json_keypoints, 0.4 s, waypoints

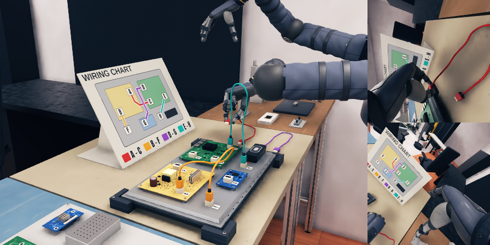R 605 -165 340, 0 0 -100, 100 0 0, 96, tips 15 -12 123, 21 106 124, 4 106 125, -13 107 122, -28 104 102. L 537 -33 82, 24 52 -82, -91 41 0, 4, tips 15 -32 124, 16 -59 126, 7 -45 63, -10 -42 56, -22 -41 51. Camera 383 1068 425, 26 -91 -31, -96 -28 0
{"right": {"points": [605.5, -165.3, 460.2, 547.5, -165.2, 340.2, 663.5, -165.2, 340.2], "thumb": [14.9, -12.0, 123.1], "index": [21.1, 105.6, 124.2], "middle": [3.9, 106.3, 125.3], "ring": [-12.6, 106.7, 121.6], "little": [-28.2, 104.3, 102.2]}, "left": {"points": [508.8, -95.6, 180.0, 525.8, -28.1, 81.5, 548.2, -38.1, 81.6], "thumb": [14.7, -32.5, 124.3], "index": [15.6, -59.2, 125.8], "middle": [6.8, -44.7, 62.8], "ring": [-9.8, -41.8, 56.1], "little": [-21.8, -41.4, 50.9]}}

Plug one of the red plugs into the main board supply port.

{"right": {"points": [605.8, -164.9, 459.9, 547.7, -164.9, 339.9, 663.7, -164.8, 339.9]}, "left": {"points": [542.9, -23.5, 259.0, 547.9, 13.3, 144.4, 566.4, 5.9, 144.6], "thumb": [15.7, -44.4, 121.3], "index": [17.5, -47.2, 122.0], "middle": [6.8, -45.4, 62.0], "ring": [-10.6, -43.6, 55.3], "little": [-21.3, -40.8, 51.0]}}
